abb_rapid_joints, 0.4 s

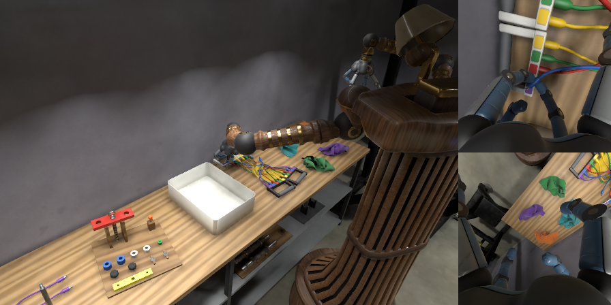R joints 47 107 -70 113 113 -100 44, 570 -151 526, 0 0 -100, 88 47 0, 163, tips 0 -148 155, 79 1 179, 0 35 132, -80 0 179. L joints 78 76 -108 88 74 -57 100, 674 584 44, 26 -3 -97, -11 -99 0, 163, tips 0 149 155, 14 0 177, 0 -34 132, -15 0 178. Torso joints 398. Base. Camera -899 1087 1170, 80 -25 -54, -27 -96 5
T_ROB_R: MoveAbsJ [46.8,106.9,-70.2,113.2,113.2,-100.4,43.5], vmax, fine, tool0;
T_ROB_R: g_MoveTo 162.9;
T_ROB_R: Set_thumb [0.0,-148.0,154.8];
T_ROB_R: Set_index [79.4,0.6,179.4];
T_ROB_R: Set_middle [0.2,34.5,131.9];
T_ROB_R: Set_ring [-80.1,-0.1,179.0];
T_ROB_L: MoveAbsJ [77.7,76.4,-108.3,88.3,73.6,-56.9,99.7], vmax, fine, tool0;
T_ROB_L: g_MoveTo 163.2;
T_ROB_L: Set_thumb [0.0,148.5,154.7];
T_ROB_L: Set_index [13.6,0.0,176.8];
T_ROB_L: Set_middle [0.1,-34.2,132.3];
T_ROB_L: Set_ring [-15.2,0.5,177.8];
Set_torso [398.5];
Set_base [0.0,0.0,0.0];

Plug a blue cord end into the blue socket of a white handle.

T_ROB_R: MoveAbsJ [46.8,106.8,-70.3,113.2,113.2,-100.4,43.5], vmax, fine, tool0;
T_ROB_R: g_MoveTo 162.7;
T_ROB_R: Set_index [80.1,1.4,179.3];
T_ROB_R: Set_middle [0.2,34.7,132.1];
T_ROB_R: Set_ring [-79.7,-0.1,179.0];
T_ROB_L: MoveAbsJ [77.7,77.7,-109.3,88.1,78.7,-57.3,82.4], vmax, fine, tool0;
T_ROB_L: Set_thumb [0.0,148.4,154.9];
T_ROB_L: Set_index [-1.4,0.0,167.4];
T_ROB_L: Set_middle [0.1,-33.7,132.7];
T_ROB_L: Set_ring [0.7,0.4,168.2];
